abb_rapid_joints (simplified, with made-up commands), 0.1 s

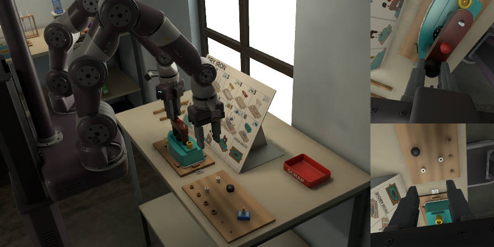R joints 14 4 22 117 0 37 -104, 358 -263 1008, 1 0 -100, -100 0 -1, 44. L joints -32 12 29 100 0 38 -39, 368 1 978, 0 0 -100, -94 -33 0, 24. Torso joints 716. Base. Camera -113 -1151 1664, 36 79 -51, 88 -46 -10
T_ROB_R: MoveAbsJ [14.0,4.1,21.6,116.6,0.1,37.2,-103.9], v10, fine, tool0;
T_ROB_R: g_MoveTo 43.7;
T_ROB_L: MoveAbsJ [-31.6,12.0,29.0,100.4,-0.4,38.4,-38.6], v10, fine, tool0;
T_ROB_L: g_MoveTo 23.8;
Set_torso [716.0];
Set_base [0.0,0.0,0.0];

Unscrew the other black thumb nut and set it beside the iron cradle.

T_ROB_L: MoveAbsJ [-31.6,11.7,29.1,100.6,-0.6,38.0,-10.9], v20, fine, tool0;
T_ROB_L: g_MoveTo 0.0;
Set_base [0.1,0.0,0.0];
